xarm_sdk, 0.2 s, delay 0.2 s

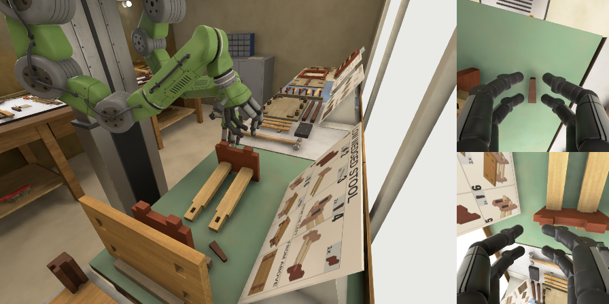R 479 40 217, 34 20 -92, -94 4 -34, 25, tips 18 -21 147, 18 21 147, -18 21 146, -18 -21 146. L 341 185 58, 0 0 -100, -20 98 0, 26, tips 18 21 146, 18 -21 147, -18 -21 147, -18 21 146. Base. Camera 699 -485 485, -42 74 -52, 88 47 -4
right.set_servo_cartesian([478.8, 39.5, 217.1, -159.7, 11.7, -87.9])
right.set_gripper_position(171)
right.move_thumb(18.2, -20.8, 146.8)
right.move_index(18.4, 20.7, 146.6)
right.move_middle(-18.4, 20.9, 146.1)
right.move_ring(-18.4, -20.7, 146.3)
left.set_servo_cartesian([341.5, 185.3, 58.1, -180.0, 0.1, -168.7])
left.set_gripper_position(177)
left.move_thumb(18.3, 21.0, 146.4)
left.move_index(18.4, -21.3, 146.8)
left.move_middle(-18.4, -20.8, 146.6)
left.move_ring(-18.4, 21.1, 146.4)
base.move(0.0, 0.0, 0.0)

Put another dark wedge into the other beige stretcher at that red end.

right.set_servo_cartesian([478.5, 39.5, 217.3, -159.6, 11.7, -87.9])
right.set_gripper_position(172)
right.move_index(18.4, 20.8, 146.6)
right.move_middle(-18.4, 21.0, 146.0)
right.move_ring(-18.4, -20.1, 146.3)
left.set_servo_cartesian([341.5, 185.3, 49.6, -180.0, 0.1, -168.7])
left.move_thumb(18.3, 20.5, 146.4)
left.move_index(18.4, -21.2, 147.0)
left.move_middle(-18.4, -20.5, 146.7)
left.move_ring(-18.4, 20.4, 146.7)
